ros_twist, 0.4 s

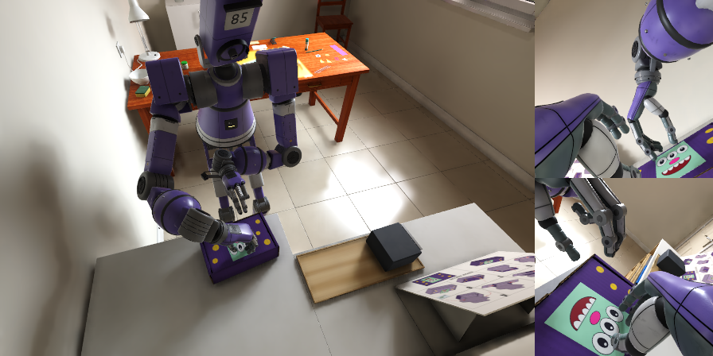R 525 -92 899, 7 -3 -100, -10 99 -3, 28, tips 16 30 124, 22 81 128, 4 64 125, -13 65 122. L 417 -61 939, 80 11 -59, -58 -8 -81, 50, tips 14 -15 125, 24 -79 126, 6 -79 126, -10 -40 66. Base. Camera 910 -121 1644, -64 20 -75, 31 95 -1

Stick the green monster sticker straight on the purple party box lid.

right_twist: {linear: {x: 0.014, y: 0.000, z: -0.036}, angular: {x: 0.00, y: 0.00, z: 0.00}}
right_gripper: {position: 0.020}
right_thumb: {thumb_x: 0.000, thumb_y: 0.000, thumb_z: 0.000}
right_index: {index_x: -0.001, index_y: -0.022, index_z: -0.003}
right_middle: {middle_x: 0.000, middle_y: 0.000, middle_z: 0.000}
right_ring: {ring_x: 0.000, ring_y: 0.000, ring_z: 0.000}
left_twist: {linear: {x: -0.007, y: 0.169, z: 0.022}, angular: {x: 0.02, y: -0.15, z: 0.06}}
left_gripper: {position: 0.069}
left_thumb: {thumb_x: 0.000, thumb_y: 0.007, thumb_z: 0.000}
left_index: {index_x: 0.000, index_y: -0.008, index_z: 0.000}
left_middle: {middle_x: 0.000, middle_y: -0.007, middle_z: 0.000}
left_ring: {ring_x: 0.000, ring_y: 0.000, ring_z: 0.000}
cmd_vel: {linear: {x: 0.000, y: 0.000}, angular: {z: 0.000}}
